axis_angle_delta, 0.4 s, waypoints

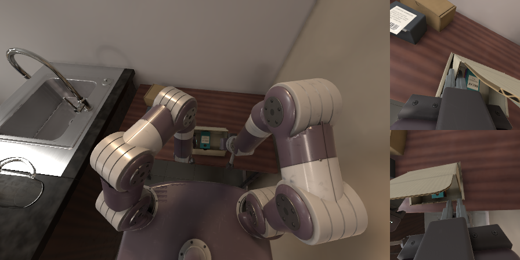R 360 -129 960, 48 8 -87, 3 -100 -7, 12. L 427 59 911, 77 -2 -64, 10 -98 15, 6. Base. Head 3 57. Camera 11 3 1619, 54 3 -84, 5 -100 0

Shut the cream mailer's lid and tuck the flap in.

right position: -1.0 2.2 0.9; rotation: -0.03 1.00 -0.03 14.0
left position: 0.0 0.1 0.0; rotation: -0.90 -0.35 0.27 0.2; gripper: 0.0
base: 0.0 0.0 0.0
head: 0.1 0.0
